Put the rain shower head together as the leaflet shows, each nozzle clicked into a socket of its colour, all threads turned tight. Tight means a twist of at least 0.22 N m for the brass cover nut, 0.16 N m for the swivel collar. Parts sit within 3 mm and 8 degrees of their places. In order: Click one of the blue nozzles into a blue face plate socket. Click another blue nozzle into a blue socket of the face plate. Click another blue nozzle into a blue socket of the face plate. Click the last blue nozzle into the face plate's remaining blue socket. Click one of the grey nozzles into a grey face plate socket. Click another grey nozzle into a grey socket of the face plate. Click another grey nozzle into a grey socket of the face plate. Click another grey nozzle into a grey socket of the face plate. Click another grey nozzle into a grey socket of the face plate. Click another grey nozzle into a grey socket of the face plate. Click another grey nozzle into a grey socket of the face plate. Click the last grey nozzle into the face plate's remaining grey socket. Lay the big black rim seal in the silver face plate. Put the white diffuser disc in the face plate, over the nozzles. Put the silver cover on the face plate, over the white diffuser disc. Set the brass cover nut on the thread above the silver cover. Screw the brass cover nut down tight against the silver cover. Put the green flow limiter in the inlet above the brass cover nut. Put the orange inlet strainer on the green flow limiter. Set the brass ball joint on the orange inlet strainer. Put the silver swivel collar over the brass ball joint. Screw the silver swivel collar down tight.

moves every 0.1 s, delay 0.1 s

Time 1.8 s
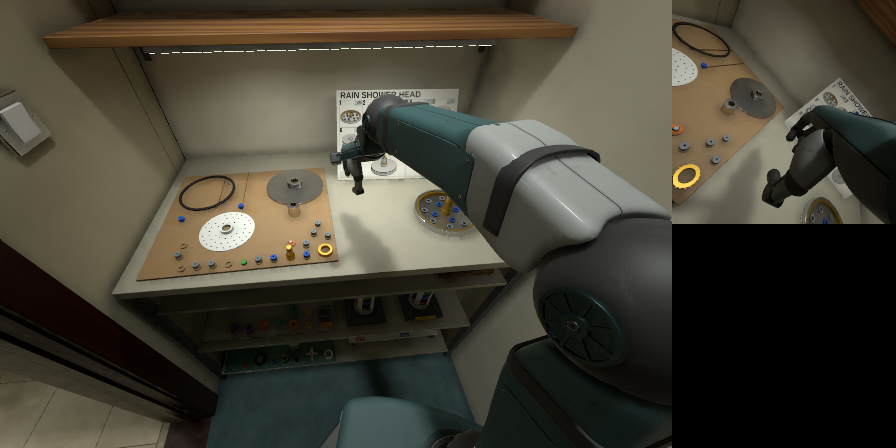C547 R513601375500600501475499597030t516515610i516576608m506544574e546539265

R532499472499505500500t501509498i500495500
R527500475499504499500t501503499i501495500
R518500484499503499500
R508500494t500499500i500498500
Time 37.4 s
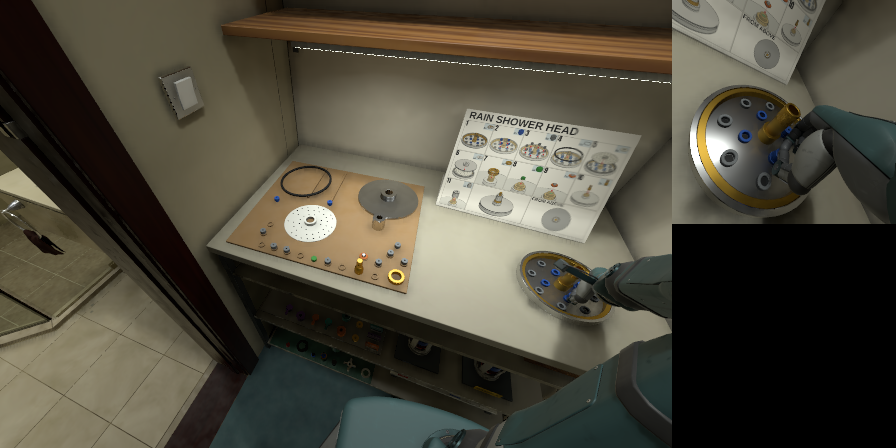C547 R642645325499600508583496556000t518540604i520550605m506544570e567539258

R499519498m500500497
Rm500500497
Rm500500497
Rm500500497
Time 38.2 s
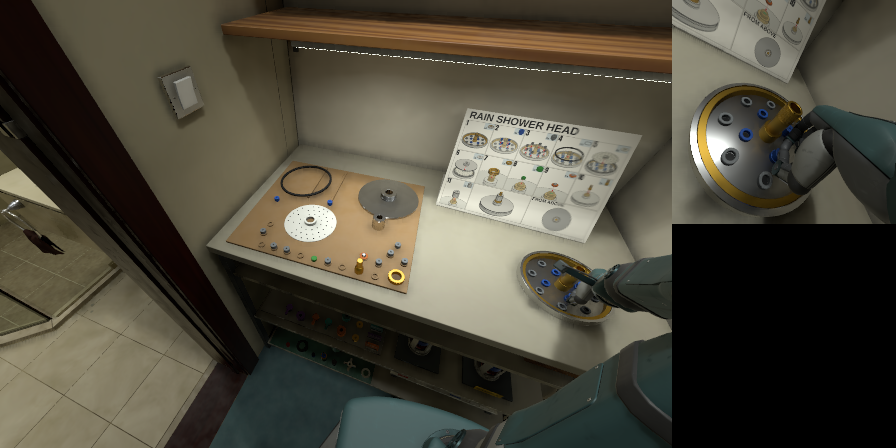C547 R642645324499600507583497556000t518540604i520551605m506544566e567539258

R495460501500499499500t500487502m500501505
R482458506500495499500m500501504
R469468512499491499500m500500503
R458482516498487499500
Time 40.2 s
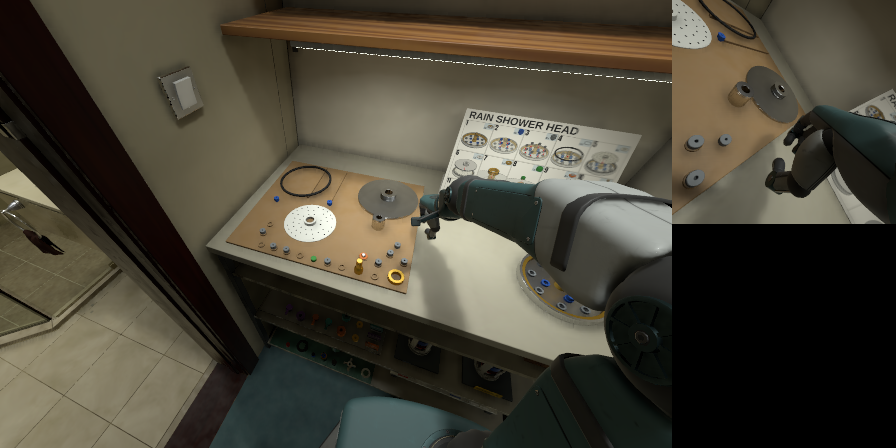C547 R556630369511599503492498600013t518527607i518567607m506543574e552538261

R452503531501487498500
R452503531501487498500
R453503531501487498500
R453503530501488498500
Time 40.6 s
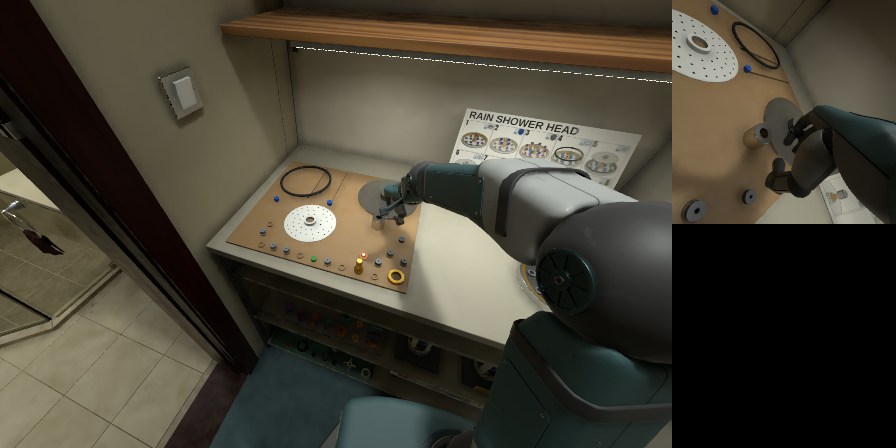C547 R537631383514599505473498596013t518527607i518567607m506543574e549541273

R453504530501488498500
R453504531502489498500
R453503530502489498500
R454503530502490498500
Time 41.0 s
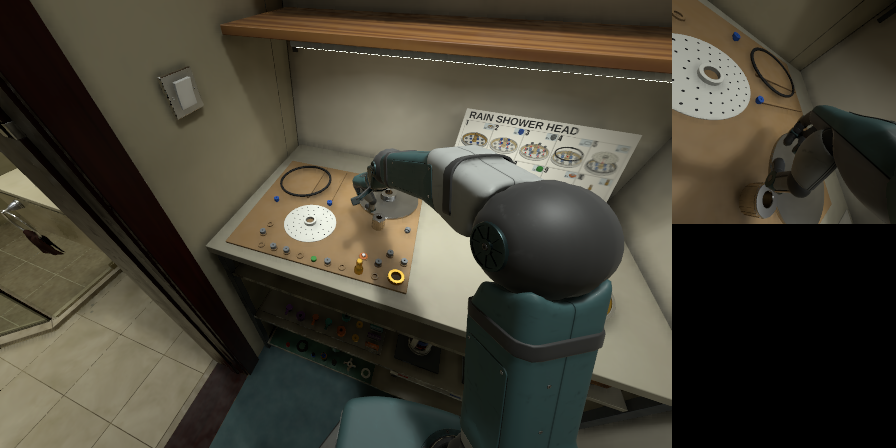C547 R521632394516598509459499591013t518527607i518567607m506543574e544545283

R455503529502490498500
R458503527502491498500
R464503523501493499500
R476505516501495499500
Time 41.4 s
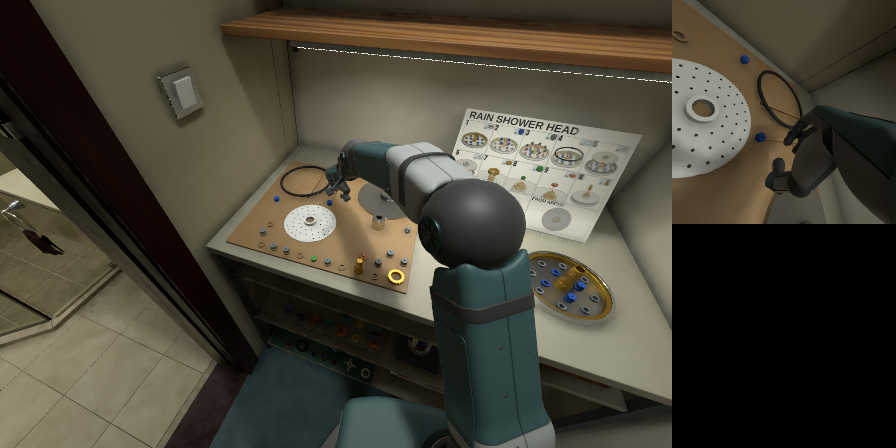C547 R503633406518598513446499584013t518527607i518567607m506543574e537554295

R486506508
R494504503501499500500
hold
hold
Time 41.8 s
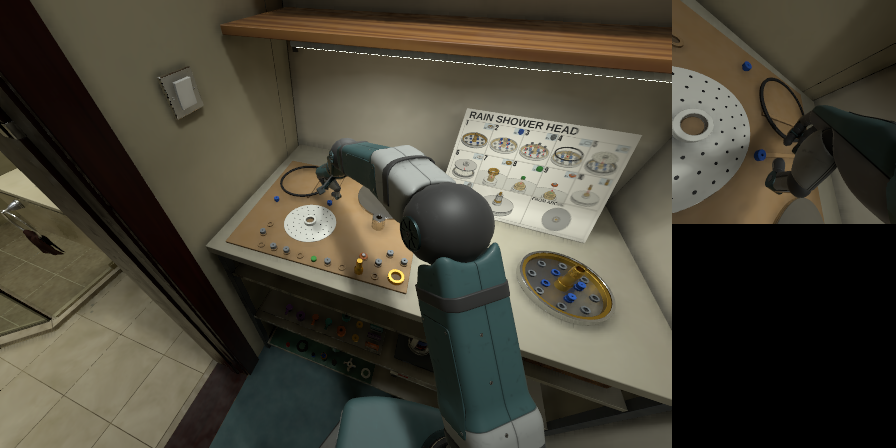C547 R497635410518597514443499582014t518527607i518567607m506543574e533558300

hold
hold
hold
hold
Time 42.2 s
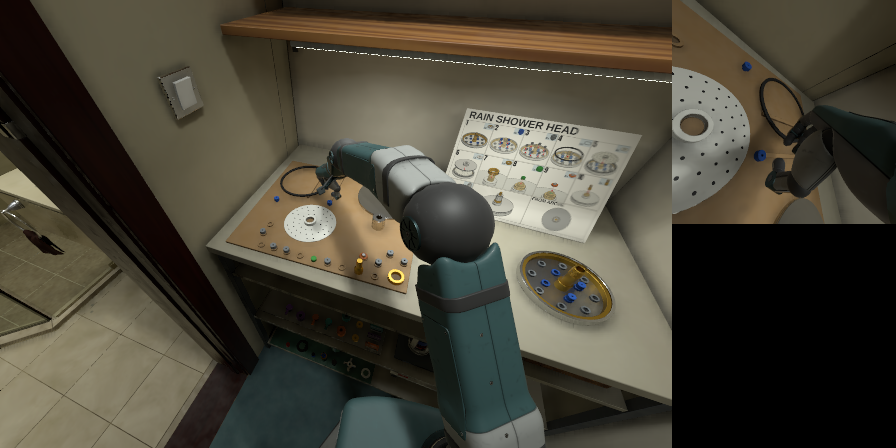C547 R497635410518597514443499582014t518527607i518567607m506543574e533558300

hold
hold
R499506499
R498512498
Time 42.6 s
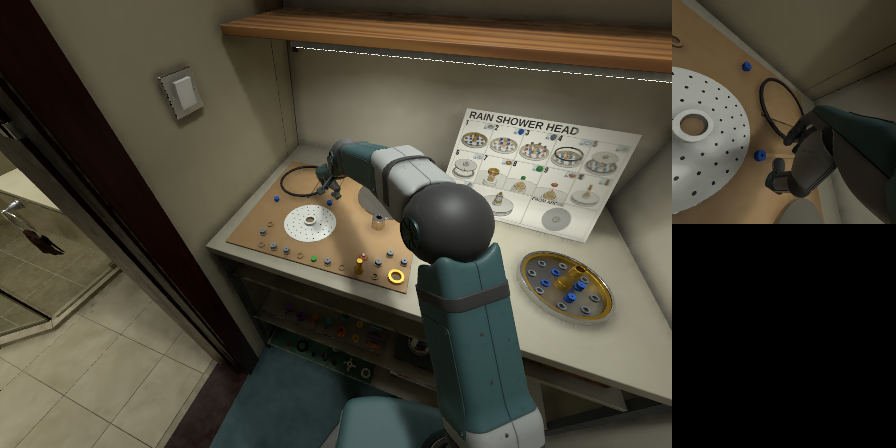C547 R497635410518597514443498582014t518527607i518567607m506543574e533558300

R497518498500499500500
R497521498
R499519499
R500514500
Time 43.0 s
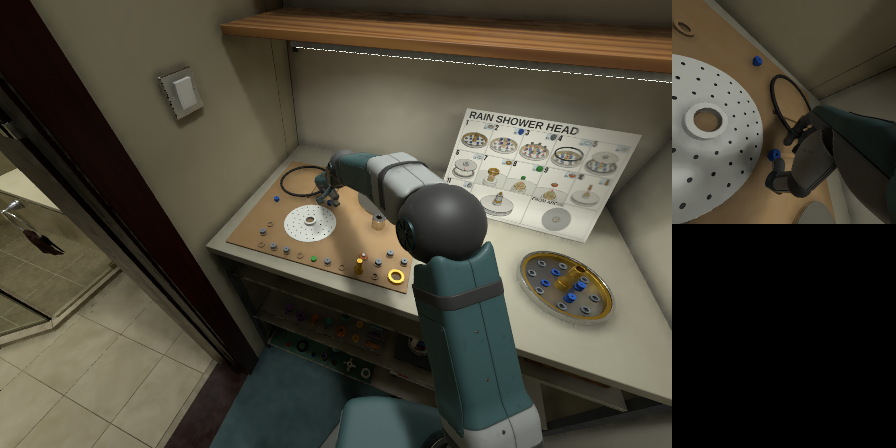C547 R496643409518597514443498582014t518527607i518567607m506543574e533560301

R500507500
hold
hold
Rt500505499i500495500
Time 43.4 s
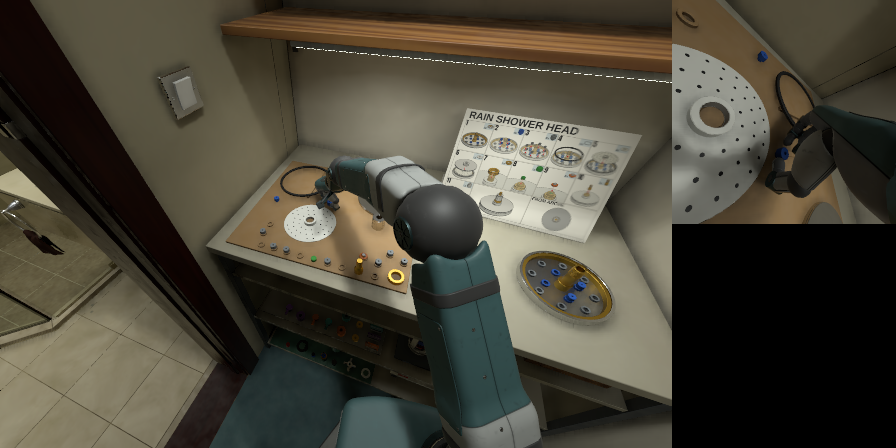C547 R496646409518597515443498582014t518527607i518567607m506543574e532561302

hold
Rt500505500i500495500
Ri501495500
Ri501495500
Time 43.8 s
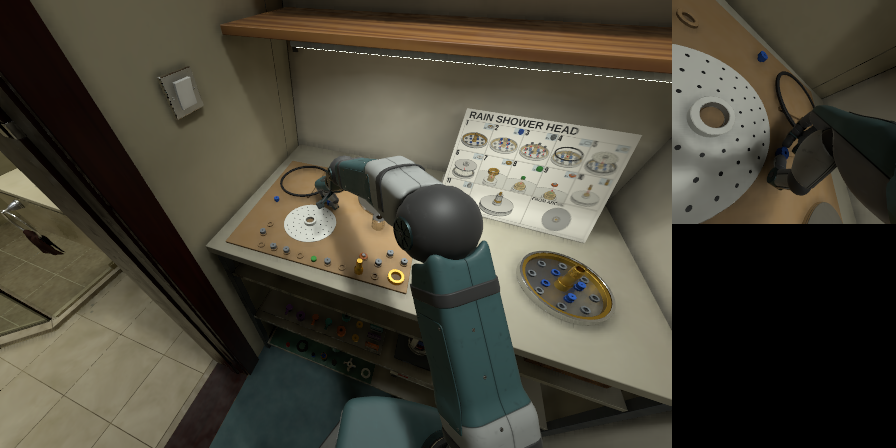C547 R496645409518597514443498582006t518531606i518562608m506543574e532561302

Rt500499500i500499500
Rt500500499i500499499
Rt500502498i500498498m500500497
hold
